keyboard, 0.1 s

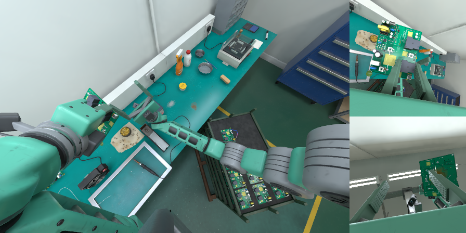R -164 341 206, -35 -93 6, -71 23 -67, 104. L -185 283 120, -7 75 66, 61 -49 63, 30. Base. Camera 1601, 0 93 36, 100 0 0

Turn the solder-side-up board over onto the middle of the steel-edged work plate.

R> d14 f1 w17 k4 e1 j4 L> a7 f1 s9 x30
